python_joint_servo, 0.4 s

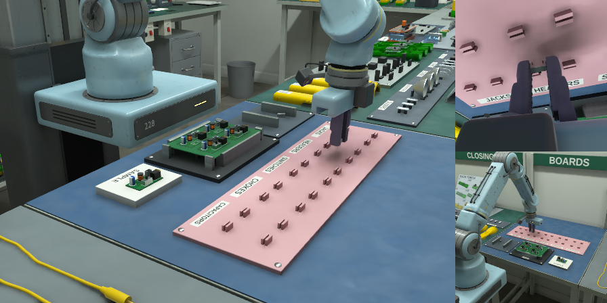R joints 1 43 0 102 -11 41 -6, 583 -8 29, 0 -1 -100, -9 -100 1, 14. Torso joints 491. Base. Camera 841 -764 319, -50 78 -38, 84 54 0
arm.servo_j([0.009, 0.756, -0.006, 1.777, -0.187, 0.707, -0.098])
arm.gripper.move(0.014)
torso.move(0.491)
base.move(0.000, 0.000, 0.000)

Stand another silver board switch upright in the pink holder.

arm.servo_j([0.047, 0.788, 0.021, 1.766, -0.209, 0.681, -0.179])
arm.gripper.move(0.030)
